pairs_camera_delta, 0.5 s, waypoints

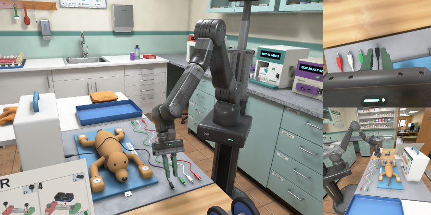R 36 242 851, 13 98 -13, -95 9 -30, 18. Base. Camera 583, 2 -93 -35

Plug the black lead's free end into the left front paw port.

position x=+0 y=+36 z=+13 rotation rx=-0.1 ry=+0.2 rz=-0.4 | base forward=+0 left=+0 turn_left=+0.0
